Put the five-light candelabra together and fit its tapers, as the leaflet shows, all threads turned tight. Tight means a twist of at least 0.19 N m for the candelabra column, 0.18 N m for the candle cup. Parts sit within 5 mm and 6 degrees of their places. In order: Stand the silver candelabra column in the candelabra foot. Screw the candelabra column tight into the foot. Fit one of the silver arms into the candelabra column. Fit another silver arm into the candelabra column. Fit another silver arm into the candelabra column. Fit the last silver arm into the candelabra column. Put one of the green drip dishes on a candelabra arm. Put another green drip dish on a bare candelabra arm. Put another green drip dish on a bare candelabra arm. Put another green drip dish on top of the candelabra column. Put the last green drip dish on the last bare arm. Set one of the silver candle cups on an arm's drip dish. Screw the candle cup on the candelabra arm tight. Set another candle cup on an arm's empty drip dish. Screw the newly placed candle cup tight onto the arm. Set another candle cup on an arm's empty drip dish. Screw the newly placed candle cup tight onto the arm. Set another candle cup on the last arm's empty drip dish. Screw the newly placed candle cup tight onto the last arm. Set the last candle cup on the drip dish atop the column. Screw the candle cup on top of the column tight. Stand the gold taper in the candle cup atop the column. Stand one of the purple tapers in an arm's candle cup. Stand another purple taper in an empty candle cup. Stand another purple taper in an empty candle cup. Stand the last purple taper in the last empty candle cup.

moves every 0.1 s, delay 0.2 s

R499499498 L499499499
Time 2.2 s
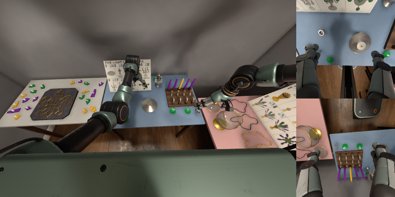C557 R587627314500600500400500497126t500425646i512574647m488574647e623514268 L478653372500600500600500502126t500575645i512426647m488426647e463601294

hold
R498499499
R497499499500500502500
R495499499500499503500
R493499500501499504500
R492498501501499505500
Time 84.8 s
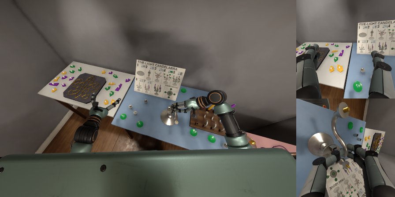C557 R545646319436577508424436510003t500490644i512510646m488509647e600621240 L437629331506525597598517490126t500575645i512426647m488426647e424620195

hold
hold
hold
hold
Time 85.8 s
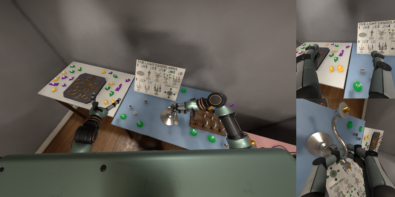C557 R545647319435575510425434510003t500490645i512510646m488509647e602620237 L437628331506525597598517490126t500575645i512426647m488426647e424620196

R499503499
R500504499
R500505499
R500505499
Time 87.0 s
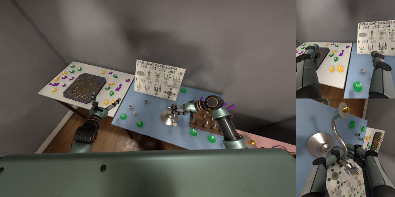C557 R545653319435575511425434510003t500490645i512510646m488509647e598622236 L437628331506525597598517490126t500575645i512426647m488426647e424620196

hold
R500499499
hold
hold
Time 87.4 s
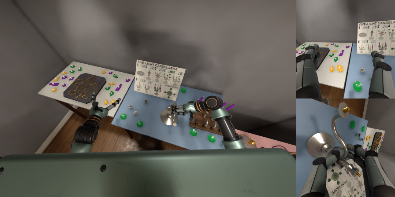C557 R545654319435575511425434509003t500490644i512510646m488509647e598622236 L437628331506525597598517490126t500575645i512426647m488426647e424620196

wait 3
Rt500514494i500488495m500486494
Rt500503499i500497499m500497499
Rt500499500i500501500m500501500
Rt500498500i500502500m500502500
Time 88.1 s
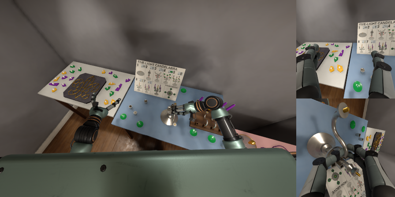C557 R545654319435575511425434509004t500489645i512511647m488510647e598622235 L437628331506525597598517490126t500575645i512426647m488426647e424620196

Rt500497500i500503500m500503500
Rt500495500i500505500m500506500
Rt500492500i500507500m500509499
Rt500494500m500507499
Rm500504500
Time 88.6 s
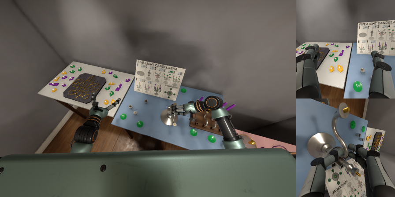C557 R545654318435575511425434510013t500484645i512515647m488515647e598622235 L437628331506525597598517490126t500575645i512426647m488426647e424620196

Rm500501500
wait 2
R504493499
R510487498
R514484497501499500500
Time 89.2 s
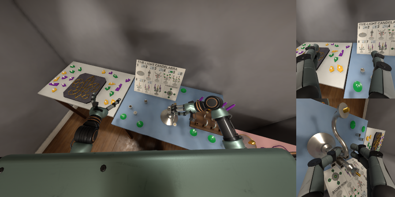C557 R545654319435575511425434510023t500480645i512520647m488520647e599621236 L437628331506525597598517490126t500575645i512426647m488426647e424620196

R514481497505498499500
R507473502519495494500
R498466507533491488500
R492463511540489483500
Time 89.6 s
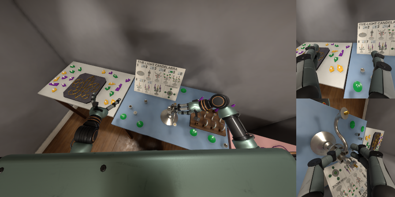C557 R549648318435575512425434507023t500480645i512520647m488520647e608615235 L437628331506525597598517490126t500575645i512426647m488426647e424620196

R493466514540490482500
R497474517538495483500
R501484518535500486500
R506493516530505490500
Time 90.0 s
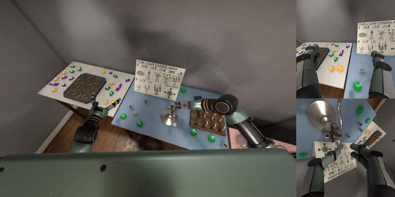C557 R548634323448574543415459467023t500480645i512520647m488520647e617607231 L437628331506525597598517490126t500575645i512426647m488426647e424620196

R510497513528508491500
R512500508525512492500
R514500505524515493500
R514500502523517492500
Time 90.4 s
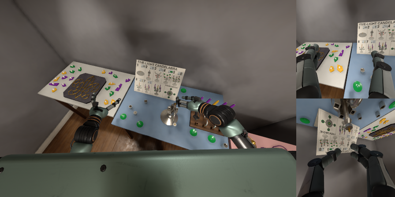C557 R551629331462555575409492459023t500480645i512520647m488520647e609611218 L437628331506525597598517490126t500575645i512426647m488426647e424620196

R513500501521516490500
R509500500514511493500
hold
hold
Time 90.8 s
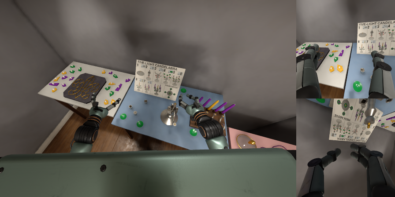C557 R557629334486529595403514481023t500480645i512520647m488520647e581619201 L437628331506525597598517490126t500575645i512426647m488426647e424620196

hold
hold
hold
R499498500 L499498499
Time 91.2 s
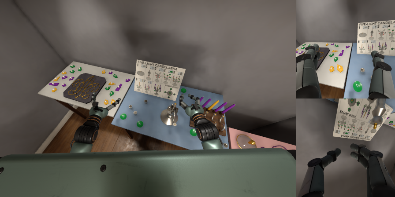C557 R558629334490525596403517485023t500480645i512520647m488520647e577620199 L437628331506525597598517490126t500575645i512426647m488426647e424620196

R500493500e499493500 L500492500e500493500
R500485500e499485500 L500485500e501485500
R500478499e500479500 L500478500e500479500
R500474499e502478501 L500474499e498478500
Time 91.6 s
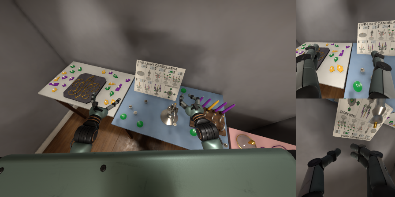C557 R558628334490525596402517486023t500480645i512520647m488520647e577620199 L437628331506525597598517490126t500575645i512426647m488426647e424620196

R500474499e502478501 L500474499e498478501
R500475500e501479501 L500475500e499479501
R500478500e500479500 L500478500e500479500
R500477500e500478500 L500477500e500478500
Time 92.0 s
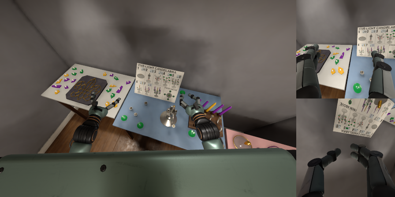C557 R558627334490525596402517485023t500480645i512520647m488520647e577620199 L437627331506525597598517490126t500575645i512426647m488426647e423619196

R500478500e500478500 L500478500e500478500
R500478500e500478500 L500478500e500478500
R500479500e500478500 L500479499e501478500
R500480499e499478499 L500480499e502478499
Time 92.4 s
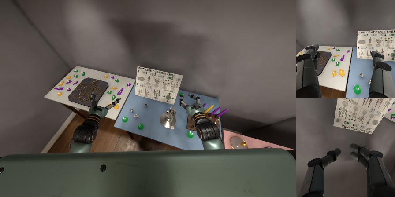C557 R558627334490525596402517485023t500480645i512520647m488520647e578620199 L437627331506525597598517490126t500575645i512426647m488426647e423620196

R500485499e497479499 L500485499e503479499
Re497488499 L500493500e502488499
R500499500
R500499500
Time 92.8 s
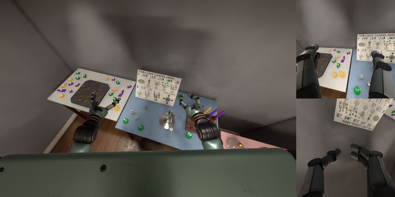C557 R558628334490525596402517485023t500480645i512520647m488520647e577620199 L437628331506525597598517490126t500575645i512426647m488426647e424620196

hold
hold
hold
B500500497
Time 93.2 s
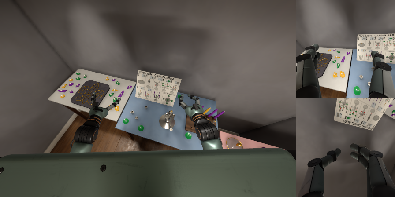C557 R558629334490525596402517485023t500480645i512520647m488520647e577620199 L437629331506525597598517490126t500575645i512426647m488426647e424620196

B500499490
B500499482
B501498474
B501498466
B501497459
